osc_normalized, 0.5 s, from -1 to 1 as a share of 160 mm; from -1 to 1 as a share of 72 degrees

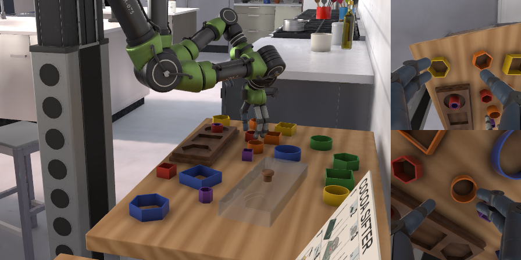R 393 180 888, -1 0 -100, 68 -73 -1, 61, tips 0 -40 146, 12 38 146, -12 38 146. L 291 471 969, 0 0 -100, 96 -26 0, 74, tips 0 46 146, 12 -45 147, -12 -45 147. Base. Camera 653 -1268 1336, -28 91 -29, 96 30 0

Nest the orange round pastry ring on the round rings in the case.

[0.032, -0.029, -0.016, 0.004, -0.002, 0.001, 0.02, 0.000, 0.000, 0.000, 0.000, 0.000, 0.000, 0.000, 0.000, 0.000, 0.000, 0.000, 0.000, 0.000, 0.000, 0.000, -0.17, 0.000, 0.000, 0.000, 0.000, 0.000, 0.000, 0.000, 0.000, 0.000, 0.000, 0.000, 0.000]
